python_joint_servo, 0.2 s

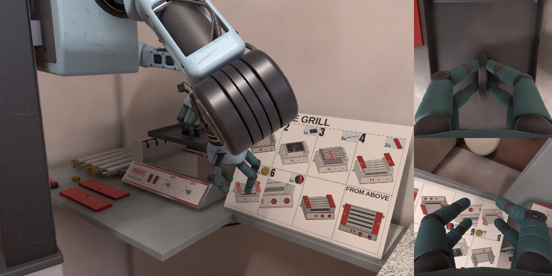R joints -3 57 -50 137 8 -68 -55, 323 -158 142, 44 14 -89, -53 84 -13, 36, tips 19 -26 131, 19 26 131, -19 26 131, -19 -26 131. L joints 59 40 -79 97 59 -101 -109, 441 222 182, -8 31 -95, 97 25 0, 5, tips 19 10 130, 19 -11 131, -19 -11 130, -19 11 130. Torso joints 902. Base. Camera -187 -763 445, 56 79 -24, 82 -58 -1
right.servo_j([-0.056, 0.996, -0.874, 2.391, 0.147, -1.187, -0.960])
right.gripper.move(0.036)
right.move_thumb(0.019, -0.026, 0.131)
right.move_index(0.019, 0.026, 0.131)
right.move_middle(-0.019, 0.026, 0.131)
right.move_ring(-0.019, -0.026, 0.131)
left.servo_j([1.032, 0.695, -1.386, 1.698, 1.030, -1.766, -1.908])
left.gripper.move(0.005)
left.move_thumb(0.019, 0.010, 0.130)
left.move_index(0.019, -0.011, 0.131)
left.move_middle(-0.019, -0.011, 0.130)
left.move_ring(-0.019, 0.011, 0.130)
torso.move(0.902)
base.move(0.000, 0.000, 0.000)

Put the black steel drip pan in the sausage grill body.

right.servo_j([-0.057, 0.997, -0.873, 2.391, 0.146, -1.185, -0.959])
left.servo_j([1.032, 0.692, -1.386, 1.695, 1.027, -1.765, -1.907])
left.gripper.move(0.000)
left.move_thumb(0.019, -0.012, 0.118)
left.move_index(0.019, 0.023, 0.107)
left.move_middle(-0.019, 0.023, 0.107)
left.move_ring(-0.019, -0.023, 0.108)
